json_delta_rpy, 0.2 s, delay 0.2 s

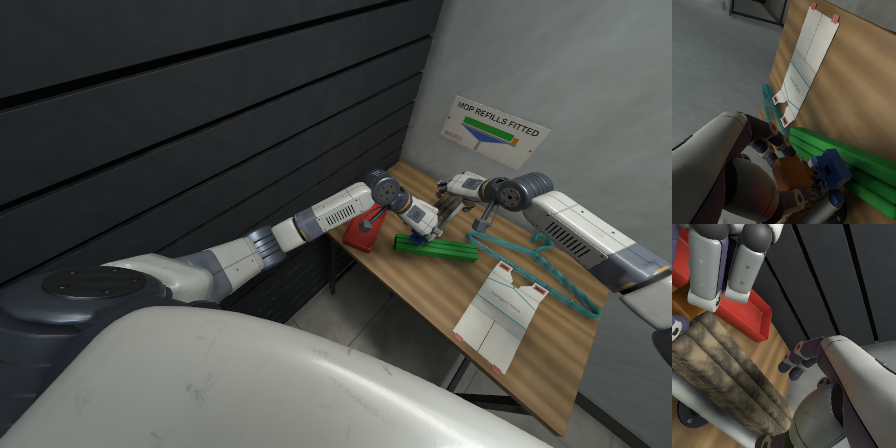R 680 -135 190, 42 -11 -90, 39 92 7, 69, tips 15 5 124, 24 89 125, 6 88 125, -10 41 66, -22 39 60. L 567 -64 162, 55 -23 -80, 39 92 0, 33, tips 20 -25 126, 26 -73 126, 3 -72 124, -10 -40 66, -22 -39 60. Base. Camera 116 28 708, 54 22 -81, 37 -93 0

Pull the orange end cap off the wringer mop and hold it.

{"left": {"position": {"x": 15.8, "y": 2.1, "z": 44.4}, "rotation": {"roll": -2.2, "pitch": -4.0, "yaw": 3.1}, "grip": 0.19}}
